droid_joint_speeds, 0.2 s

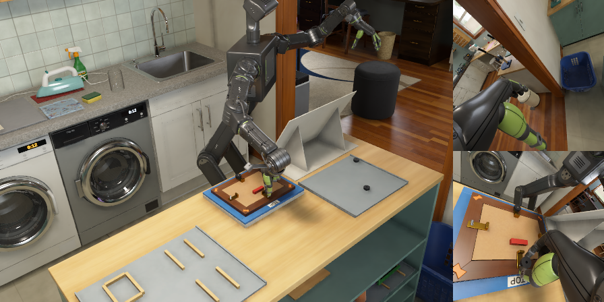R joints 62 81 -76 45 112 -111 -155, 259 -635 74, 0 0 -100, -47 88 0, 10, tips 16 29 124, 15 63 126, 7 45 63, -10 43 56, -22 41 51. L joints 75 56 -36 101 66 -102 29, 508 338 331, 0 0 -100, -100 0 0, 96, tips 15 12 123, 21 -106 124, 4 -106 125, -13 -107 122, -28 -104 102. Torso joints 463. Base. Camera 629 -1969 1061, -32 80 -50, 94 34 -6

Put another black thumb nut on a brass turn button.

[-0.01, -0.02, 0.00, -0.02, 0.00, 0.01, -0.01, 1.00, 0.000, 0.000, 0.000, 0.000, 0.000, 0.000, 0.000, 0.000, 0.000, 0.000, 0.000, 0.000, 0.000, 0.000, 0.000, 0.00, 0.00, 0.00, 0.00, 0.00, 0.00, 0.00, 0.00, 0.000, 0.000, 0.000, 0.000, 0.000, 0.000, 0.000, 0.000, 0.000, 0.000, 0.000, 0.000, 0.000, 0.000, 0.000, 0.000, 0.000, 0.000, 0.00]
